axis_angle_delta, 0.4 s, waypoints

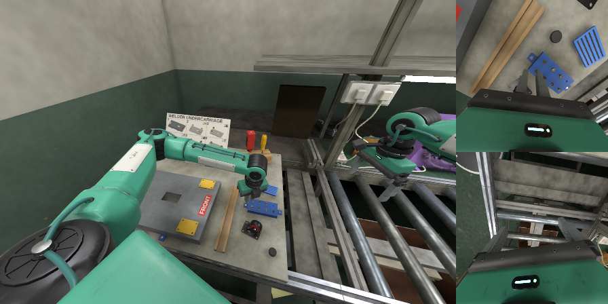R 638 -182 264, 0 -1 -100, 82 58 0, 110. L 518 164 83, 8 8 -99, 73 -68 0, 17. Base. Camera 117 31 640, 69 41 -59, 51 -86 -1

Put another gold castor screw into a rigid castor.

right position: 0.0 0.0 0.0; rotation: 0.73 -0.68 0.05 0.1
left position: 2.8 -11.5 -1.1; rotation: -0.62 0.78 -0.08 0.3
base: 0.0 0.0 0.0
